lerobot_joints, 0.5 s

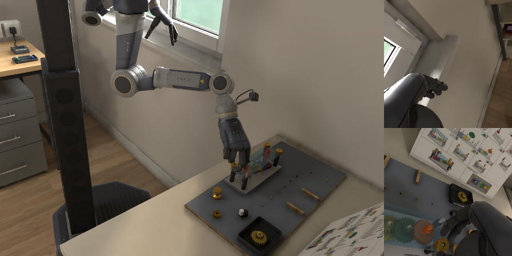R joints 72 4 -30 92 -26 -72 52, 306 -525 92, -1 1 -100, -1 -100 -1, 22, tips 15 28 124, 24 65 125, 6 65 125, -10 40 60, -21 40 55. L joints -92 -39 77 137 34 -93 19, 314 178 253, -16 6 -98, -93 34 17, 96, tips 15 12 123, 21 -106 124, 4 -106 125, -13 -107 122, -28 -104 102. Torso joints 733. Base. Camera -163 -1141 671, 39 76 -53, 91 -41 8
{"right_j1.pos": 71.9, "right_j2.pos": 3.9, "right_j3.pos": -29.8, "right_j4.pos": 92.1, "right_j5.pos": -26.0, "right_j6.pos": -71.9, "right_j7.pos": 51.6, "right_grip.pos": 23, "right_thumb_x.pos": 14.5, "right_thumb_y.pos": 28.1, "right_thumb_z.pos": 124.5, "right_index_x.pos": 23.5, "right_index_y.pos": 65.0, "right_index_z.pos": 125.1, "right_middle_x.pos": 6.3, "right_middle_y.pos": 64.7, "right_middle_z.pos": 124.6, "right_ring_x.pos": -9.9, "right_ring_y.pos": 40.0, "right_ring_z.pos": 60.4, "right_little_x.pos": -21.5, "right_little_y.pos": 39.6, "right_little_z.pos": 54.8, "left_j1.pos": -91.6, "left_j2.pos": -38.6, "left_j3.pos": 77.3, "left_j4.pos": 136.8, "left_j5.pos": 34.0, "left_j6.pos": -93.1, "left_j7.pos": 19.4, "left_grip.pos": 100, "left_thumb_x.pos": 15.0, "left_thumb_y.pos": 12.1, "left_thumb_z.pos": 123.1, "left_index_x.pos": 21.1, "left_index_y.pos": -105.7, "left_index_z.pos": 124.2, "left_middle_x.pos": 4.0, "left_middle_y.pos": -106.2, "left_middle_z.pos": 125.3, "left_ring_x.pos": -12.5, "left_ring_y.pos": -106.9, "left_ring_z.pos": 121.6, "left_little_x.pos": -28.1, "left_little_y.pos": -104.4, "left_little_z.pos": 102.2, "t1.pos": 732.6, "forward.pos": 0.0, "left.pos": 0.0, "turn_left.pos": 0.0}

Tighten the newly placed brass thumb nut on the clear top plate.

{"right_j1.pos": 76.1, "right_j2.pos": -0.9, "right_j3.pos": -25.4, "right_j4.pos": 95.2, "right_j5.pos": -14.5, "right_j6.pos": -59.7, "right_j7.pos": 24.0, "right_grip.pos": 24, "right_thumb_x.pos": 14.4, "right_thumb_y.pos": 27.4, "right_thumb_z.pos": 124.4, "right_index_x.pos": 23.3, "right_index_y.pos": 65.1, "right_index_z.pos": 125.0, "right_middle_x.pos": 6.3, "right_middle_y.pos": 66.3, "right_middle_z.pos": 125.6, "right_ring_x.pos": -9.8, "right_ring_y.pos": 40.0, "right_ring_z.pos": 64.4, "right_little_x.pos": -21.5, "right_little_y.pos": 39.5, "right_little_z.pos": 58.5, "left_j1.pos": -91.7, "left_j2.pos": -38.6, "left_j3.pos": 77.4, "left_j4.pos": 136.7, "left_j5.pos": 34.0, "left_j6.pos": -93.0, "left_j7.pos": 19.4, "left_grip.pos": 100, "left_thumb_x.pos": 15.0, "left_thumb_y.pos": 12.1, "left_thumb_z.pos": 123.1, "left_index_x.pos": 21.1, "left_index_y.pos": -105.7, "left_index_z.pos": 124.2, "left_middle_x.pos": 4.0, "left_middle_y.pos": -106.2, "left_middle_z.pos": 125.3, "left_ring_x.pos": -12.5, "left_ring_y.pos": -106.9, "left_ring_z.pos": 121.6, "left_little_x.pos": -28.1, "left_little_y.pos": -104.4, "left_little_z.pos": 102.2, "t1.pos": 732.6, "forward.pos": 0.0, "left.pos": 0.0, "turn_left.pos": 0.0}
